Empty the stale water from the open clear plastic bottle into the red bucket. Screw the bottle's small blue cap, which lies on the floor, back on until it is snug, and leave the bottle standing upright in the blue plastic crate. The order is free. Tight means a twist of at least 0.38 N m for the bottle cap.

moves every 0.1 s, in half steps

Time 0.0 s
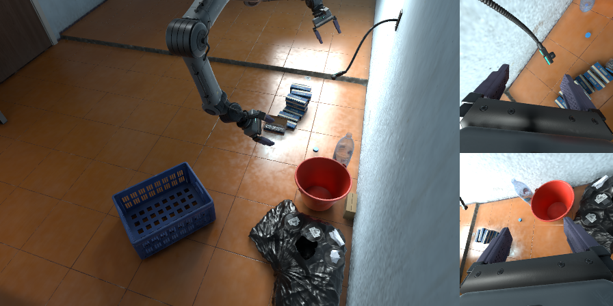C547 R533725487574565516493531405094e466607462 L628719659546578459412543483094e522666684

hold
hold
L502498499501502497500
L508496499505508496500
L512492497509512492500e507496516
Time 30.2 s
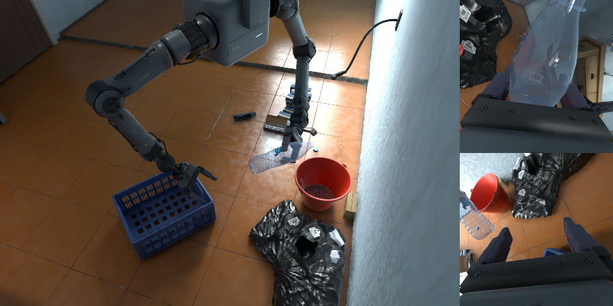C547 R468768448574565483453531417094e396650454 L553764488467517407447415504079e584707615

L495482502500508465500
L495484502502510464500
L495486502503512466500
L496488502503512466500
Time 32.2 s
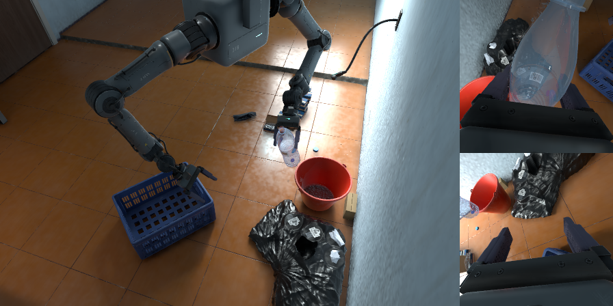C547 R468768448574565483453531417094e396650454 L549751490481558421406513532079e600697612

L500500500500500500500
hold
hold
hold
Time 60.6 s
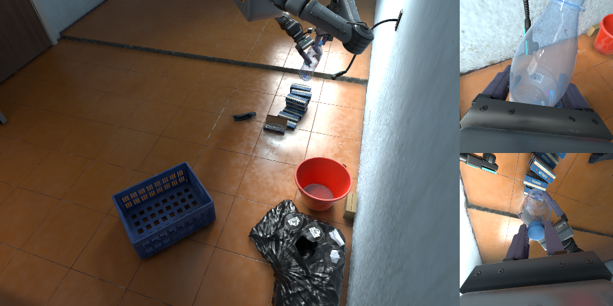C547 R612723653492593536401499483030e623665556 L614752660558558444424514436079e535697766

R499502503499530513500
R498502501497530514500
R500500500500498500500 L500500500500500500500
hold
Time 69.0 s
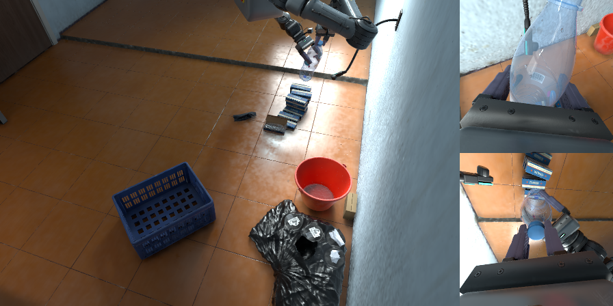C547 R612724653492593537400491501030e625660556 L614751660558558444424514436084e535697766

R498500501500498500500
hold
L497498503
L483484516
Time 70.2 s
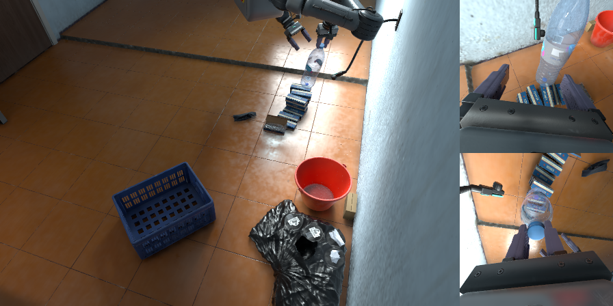C547 R612721641493597524401496487030e627647553 L599741684558559443424513436094e520676785

R501486428477478493500e507434495
R501486428479476492500e503436497
R503486431479476492500e502434495
R501488443482482493500e501444502
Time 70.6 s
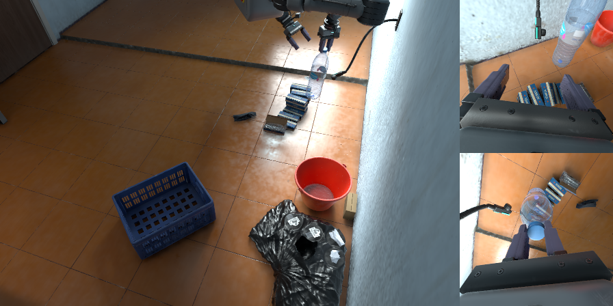C547 R613718625497600506405499470030e628633551 L599741685558559443424513436094e519675785

R501490458487486495500e499456498
R501496478e496474502
R501500493497498499500e500494500
Re502500504 L500502500
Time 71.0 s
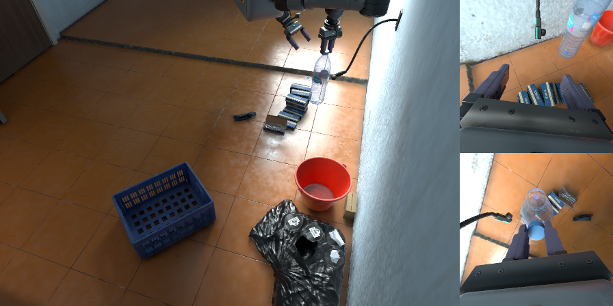C547 R613717619499600500407499464030e627627551 L599741685558559443424513436094e519675785

R499498503
hold
hold
hold
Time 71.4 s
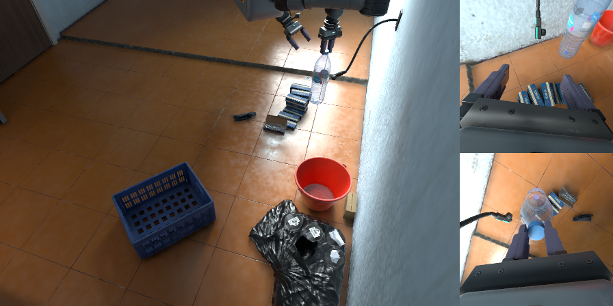C547 R613717619499600500407499464030e628627552 L599741685558559443424513436094e519675785

hold
hold
B498498497
B495493491
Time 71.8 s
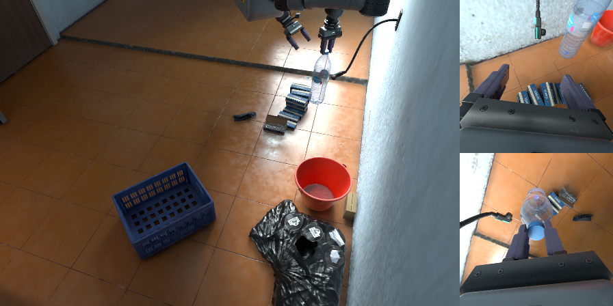C547 R613717619499600500407500464030e627627551 L599741685558559443424513436094e520675785

B491487484
B487481478
B483476471
B480472465
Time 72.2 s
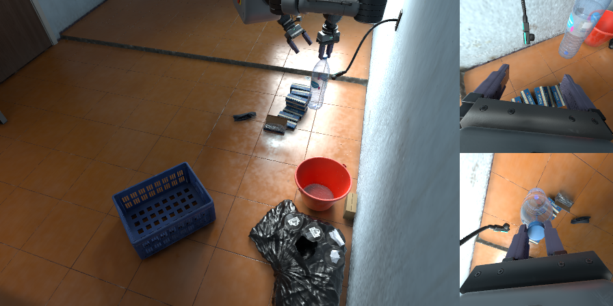C547 R607717605499600500404500471030e617627536 L598741671554559439420513442094e525675776

B476467459
B473463453
B470459448
B467456443
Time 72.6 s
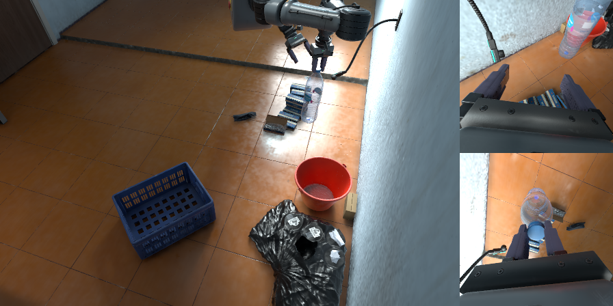C547 R593717576500600500401500484030e593627506 L593741643545559433413513453094e535675757

B464453440
B461450436
B460447433
B459446431
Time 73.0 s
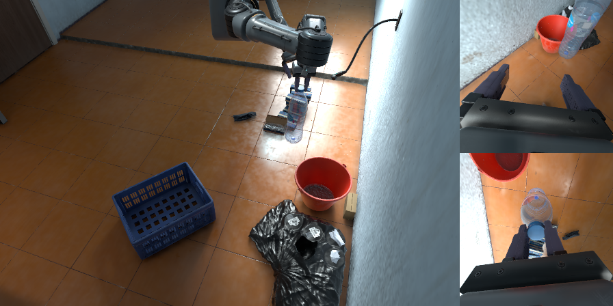C547 R566717540500600500400500504030e552627471 L579741605531559425405513471094e545675728

B457445429
B456444427
B456443427
B456444428
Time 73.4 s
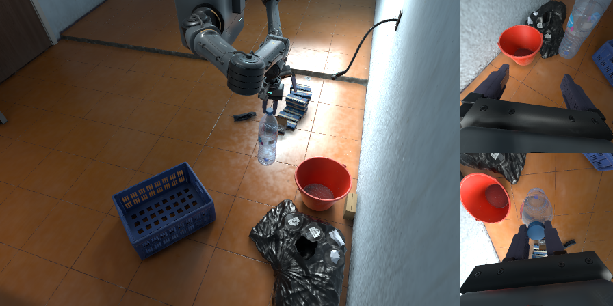C547 R527717505500600500403500526030e498627442 L554741566513559420401513493094e548675694

B457444428
B458445429
B459447431
B461449435
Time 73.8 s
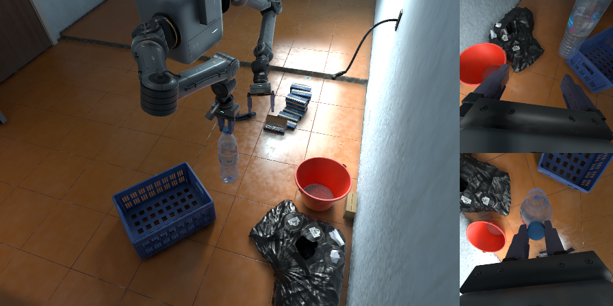C547 R482717481500600500411500546030e441627426 L522741534496559419402513515094e544675661

B463451438
B465454441
B468458446
B471461451
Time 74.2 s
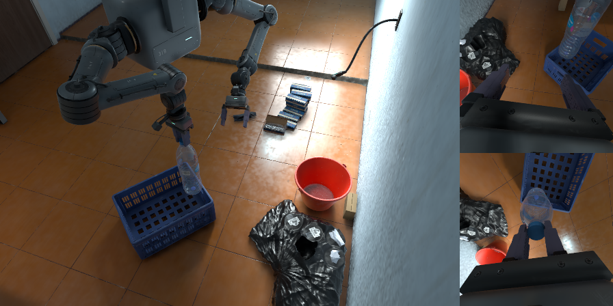C547 R441717469500600500421499562030e391627422 L490742514481559421406513532094e536675634

B474465456
B478469461
B482474467
B485479474
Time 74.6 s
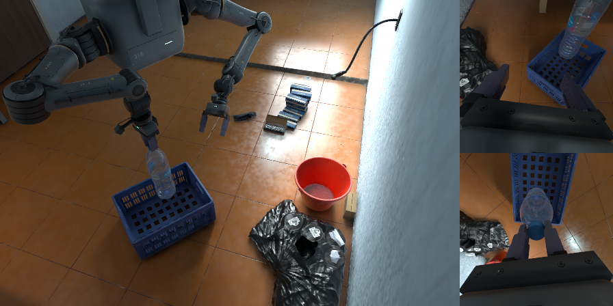C547 R413717465500600501429499571030e358627424 L467742504472559424411513543094e527675618

B489484481
B493490487
B497495494
hold
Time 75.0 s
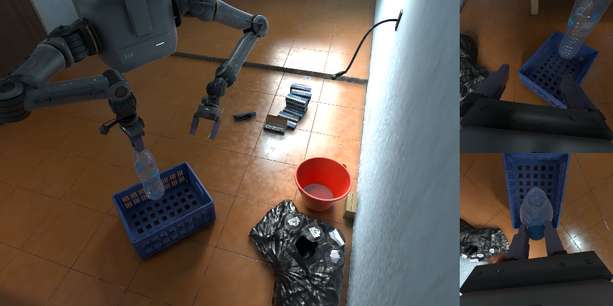C547 R403717464500600501432499574030e346627426 L459742501468559425413513547094e524675612

hold
hold
hold
hold
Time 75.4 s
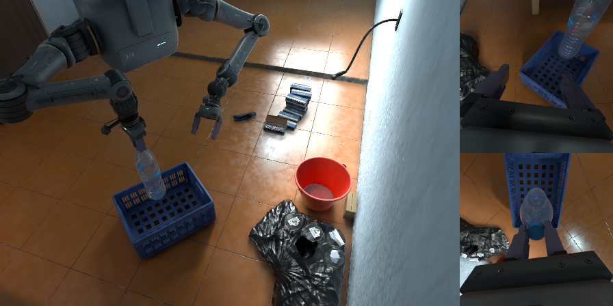C547 R404717464500600501432499574030e347627426 L460741501469559425413513547094e524675612

hold
hold
hold
hold
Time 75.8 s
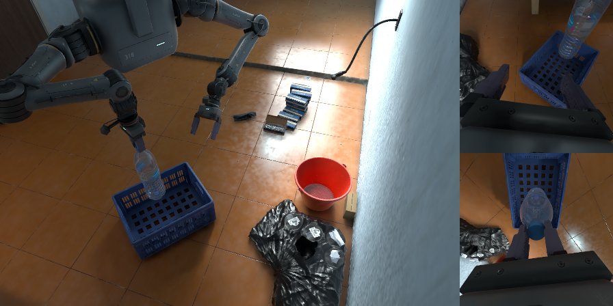C547 R404717464500600501432499574030e346627426 L460741501469559425413513547094e524675612

hold
hold
hold
hold
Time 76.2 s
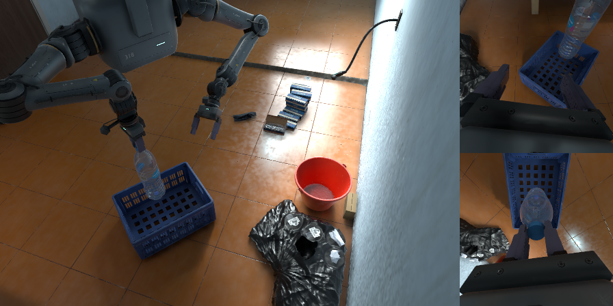C547 R404717464500600501432499574030e346627426 L460741501469559425413513547094e524675612

hold
hold
hold
hold
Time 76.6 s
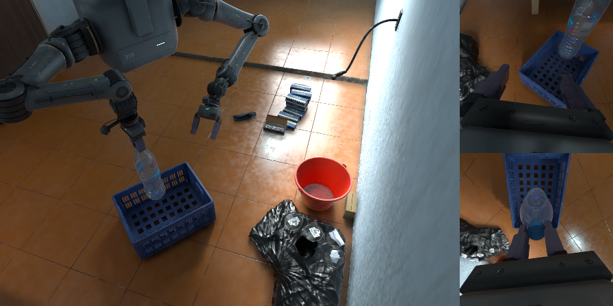C547 R404717464500600501432499574030e346627426 L460741501469559425413513547094e524675612

hold
hold
hold
hold
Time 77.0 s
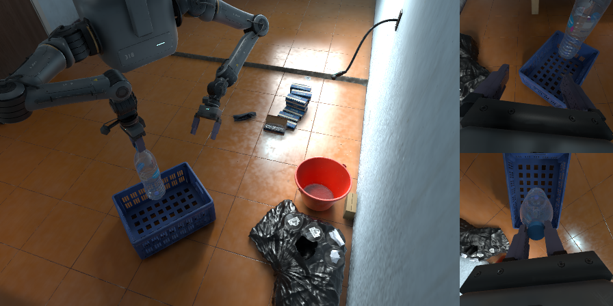C547 R404717464500600501432499574030e346627426 L460741501469559425413513547094e524675612

hold
hold
hold
hold
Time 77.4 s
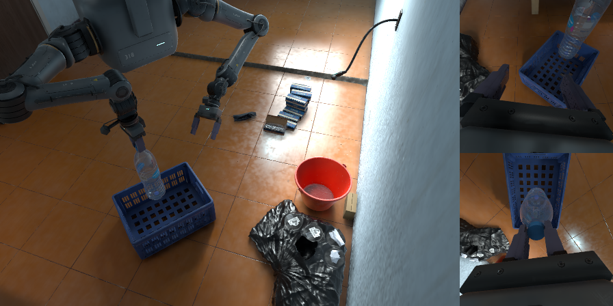C547 R404717464500600501432499574030e346627426 L460741501469559425413513547094e524675612

R501534502e513506499
R501572502e523520497
R501590502e522542495
R501598502e514560498
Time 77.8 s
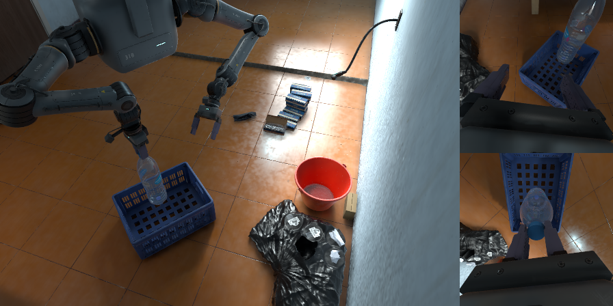C547 R404730465500600501432499574030e350631425 L460741501469559425413513547094e524675612

R501602502e508578503
R499602503e510574507
R498602501e513564510
R500598500e511558510
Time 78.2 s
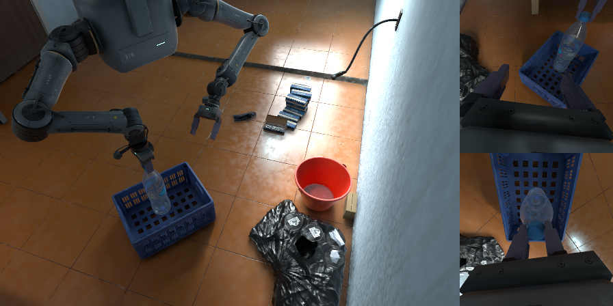C547 R404753465499600501432499574030e353647426 L460741501469559425413513547094e524675612

R501584502499500498500e512552512
R501564502e508538509
R500534500
hold
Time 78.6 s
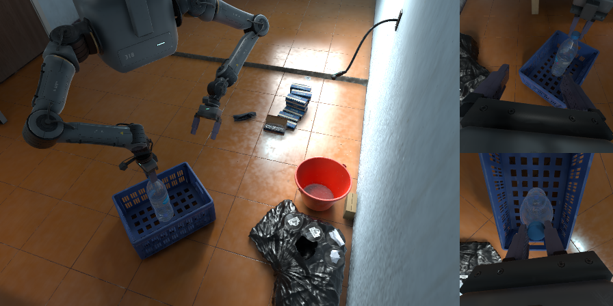C547 R405767465500600500432500574030e355655428 L460741501469559425413513547094e524675612

hold
hold
hold
hold
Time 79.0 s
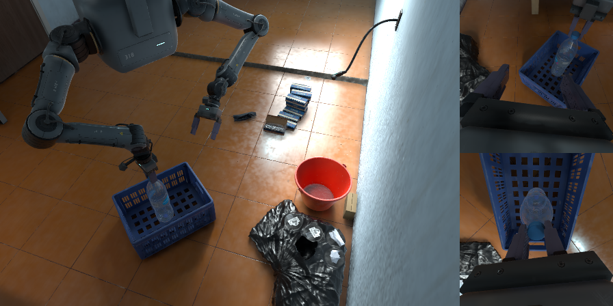C547 R404767465500600500432500574030e355655428 L460741501469559425413513547094e524675612

R501500502
hold
hold
R502498499
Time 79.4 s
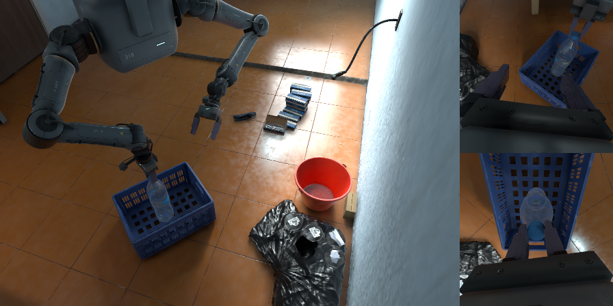C547 R404767465500600500432500574030e355655428 L460741501469559425413513547094e524675612

hold
hold
hold
hold
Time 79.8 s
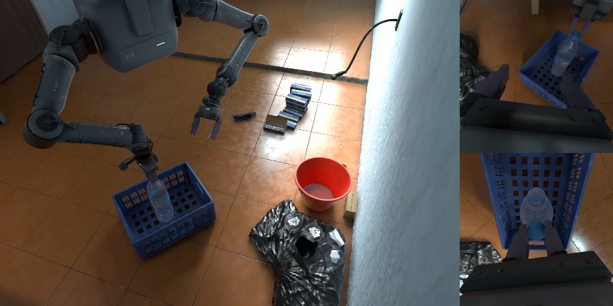C547 R405767465500600500432500574030e355655428 L460741501469559425413513547094e524675612

hold
R500502500
R500506500
R498510501498500501500
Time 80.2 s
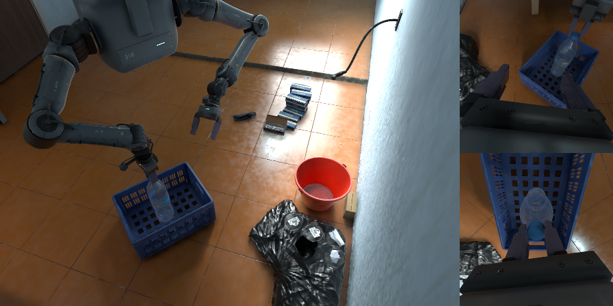C547 R405767465500600500432500574030e355656428 L460741501469559425413513547094e524675612

R498510501
R501510502
R500510500
R500500500
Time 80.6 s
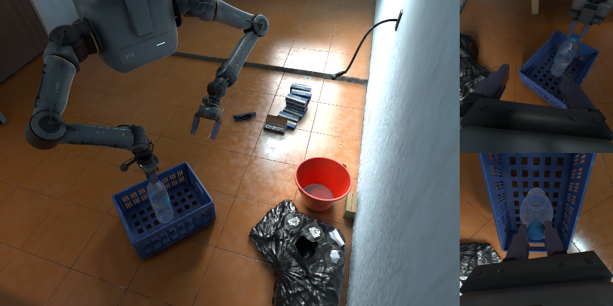C547 R405769465500600499432500574030e356657428 L460741501469559425413513547094e524675612

hold
hold
hold
hold
